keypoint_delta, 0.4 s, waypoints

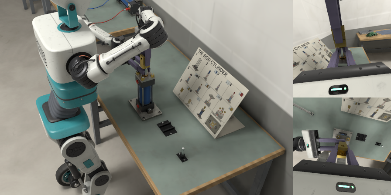R 1 966 1403, 0 100 0, 51 0 -86, 32. L 1 1020 1402, 60 9 -80, -80 0 -60, 24. Base. Camera 1278, 0 65 76, 100 -1 0

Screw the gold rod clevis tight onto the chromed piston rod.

R498501499544500494460500506 L501500501519500514481500485 B500500500
